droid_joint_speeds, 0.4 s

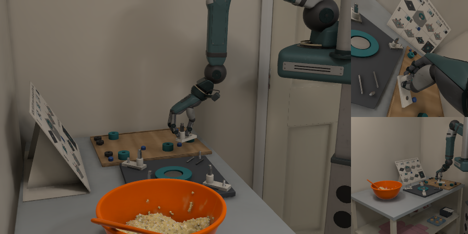R joints -33 55 123 -36 0, 437 263 98, 0 0 -100, 83 55 0, 15, tips 15 30 124, 24 61 125, 6 61 126. Torso joints 874. Base. Camera -313 1590 606, 48 -83 -28, -86 -50 0

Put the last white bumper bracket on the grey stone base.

[-0.38, 0.05, 0.10, -0.16, 0.01, 1.00, 0.000, 0.000, 0.000, 0.000, 0.000, 0.000, 0.000, 0.000, 0.000, 0.000, 0.000, 0.000, 0.000]
